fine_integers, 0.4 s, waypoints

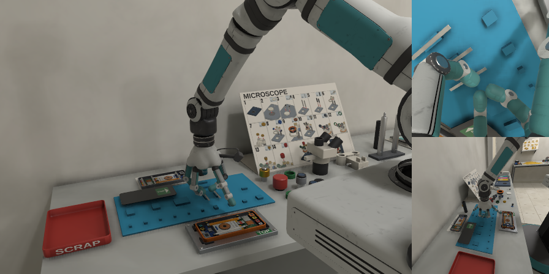R 622 118 35, -1 0 -100, 13 99 0, 14, tips 0 -15 132, 109 -35 132, 8 12 132, -9 12 132, -112 -37 130. Base. Camera -198 530 501, 85 -43 -31, -46 -88 -4
62173,11839,3516,-2103,-31271,3,1383,0,-1519,13245,10948,-3529,13238,838,1209,13238,-886,1191,13240,-11204,-3666,12990,0,0,0

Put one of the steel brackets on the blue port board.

66599,10950,1767,-2219,-31343,12,1379,0,-1561,13289,11217,-3626,12970,834,1225,13272,-882,1206,13274,-11292,-3666,12900,-4,0,-1
